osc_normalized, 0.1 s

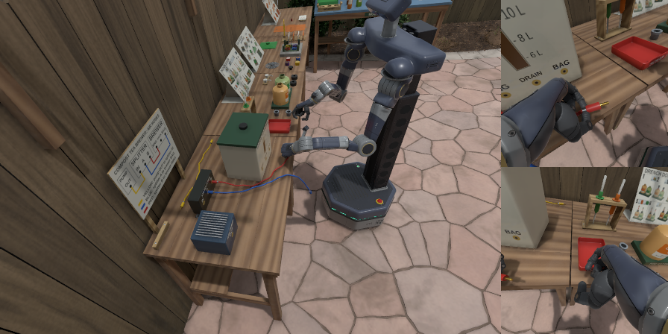R 441 -65 909, 29 33 -90, 76 -65 0, 15, tips 17 26 107, 17 68 108, 6 44 74, -10 40 66, -22 39 60. L 543 123 835, -23 -39 -89, -86 50 0, 1, tips 17 -33 108, 19 -52 109, 6 -45 62, -10 -42 56, -22 -42 51. Base. Camera 777 1213 1868, 1 -71 -71, -98 13 -14

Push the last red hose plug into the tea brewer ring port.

[0.000, 0.002, 0.000, 0.000, 0.000, 0.000, 0.69, 0.000, 0.000, 0.000, 0.000, 0.000, 0.000, 0.000, 0.000, 0.000, 0.000, 0.000, 0.000, 0.000, 0.000, 0.000, 0.028, 0.034, 0.008, -0.004, 0.008, 0.111, 1.00, 0.000, 0.000, 0.000, 0.000, 0.000, 0.000, 0.000, 0.000, 0.000, 0.000, -0.008, 0.003, 0.000, 0.000, 0.000, -0.001, 0.000, 0.001]
